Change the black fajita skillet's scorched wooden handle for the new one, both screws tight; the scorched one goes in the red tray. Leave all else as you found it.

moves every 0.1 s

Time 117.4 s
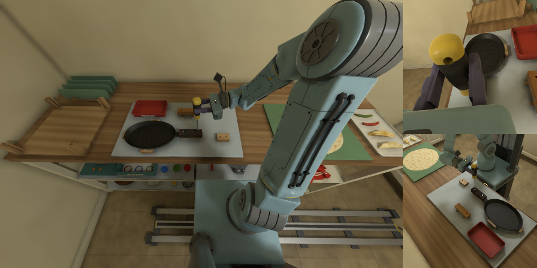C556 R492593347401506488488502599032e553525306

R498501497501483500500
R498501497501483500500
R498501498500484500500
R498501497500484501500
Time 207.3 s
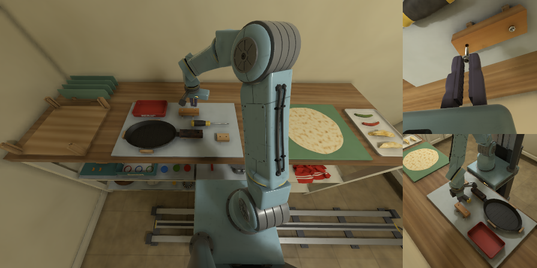C556 R489625380500600500405500531008e529534320

R497507512500533500500
R499512507500518500500
R500509502500507500500
hold
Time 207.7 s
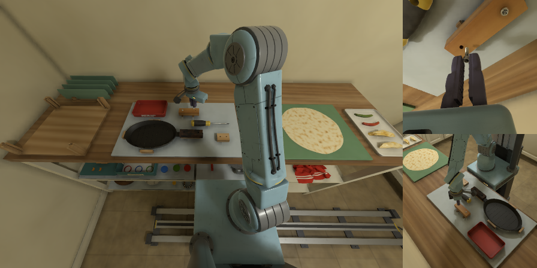C556 R489629382500600500416500554008e526536323

R500500500
R500500500500500500500
R501501500
R504502499
R507502498
R506502498
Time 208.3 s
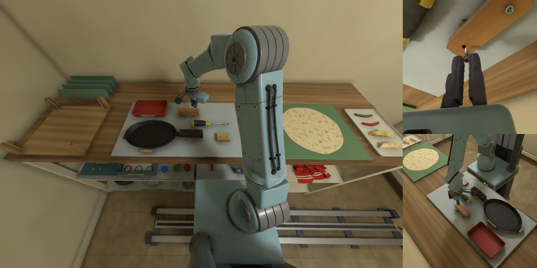C556 R491630382500600500416500554008e526536322

R502503499
R500504500
R500504500
R500505500
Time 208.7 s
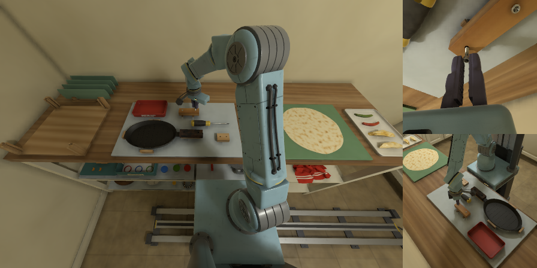C556 R491631382500600500416500554008e526536323

R499507500
R499509500
R500510500
R500509500
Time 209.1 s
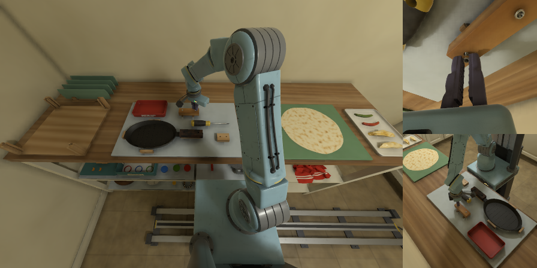C556 R491635382500600500416500554008e526538324

R500505500
R500502500
hold
hold
hold
